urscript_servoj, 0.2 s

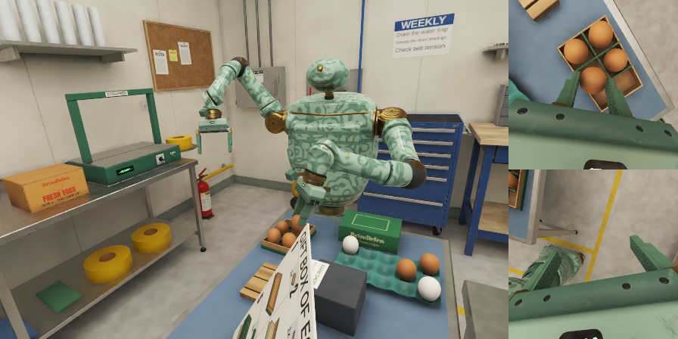R joints 10 146 -10 119 162 -50 172, 436 -365 246, 30 15 -94, 43 -90 0, 110. L joints 76 18 -60 90 97 -108 -136, 565 27 86, 22 -28 -93, -79 -62 0, 41. Torso joints 278. Base. Camera 1289 284 501, -83 -46 -31, -47 88 -6
servoj([0.1761, 2.5467, -0.1709, 2.0752, 2.8250, -0.8676, 3.0102]) # right
rq_move(0) # right
servoj([1.3200, 0.3194, -1.0521, 1.5772, 1.6949, -1.8934, -2.3733]) # left
rq_move(160) # left
set_torso([0.278])
set_base([0.000, 0.000, 0.0000])

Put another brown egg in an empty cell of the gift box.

servoj([0.1762, 2.5455, -0.1714, 2.0746, 2.8253, -0.8683, 3.0094]) # right
servoj([1.2742, 0.3061, -1.0564, 1.5559, 1.6229, -1.8441, -2.4134]) # left
rq_move(165) # left
set_base([0.000, 0.000, -0.0001])
